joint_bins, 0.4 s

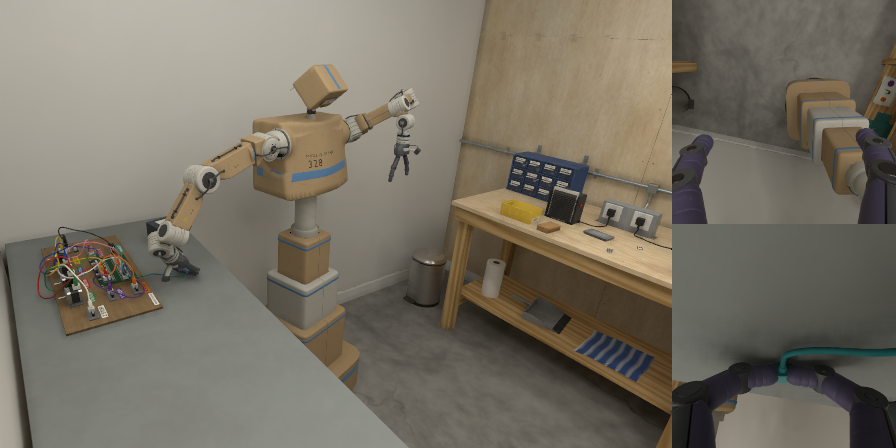R joints -2 82 -80 49 -51 62 -150, -63 -584 2, -24 59 -77, -93 -38 0, 5, tips 0 -12 129, 0 9 130. L joints 130 40 -104 124 -83 31 -99, 313 262 295, 0 0 -100, 0 -100 0, 126, tips 0 75 146, 0 -74 147. Torso joints 633. Base. Camera 1184 -1415 814, -54 75 -38, 80 60 6

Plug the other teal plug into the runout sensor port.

127 129 130 129 128 128 128 0 128 129 128 128 127 128 128 128 128 128 128 128 128 255 128 128 128 128 128 128 128 128 128 128
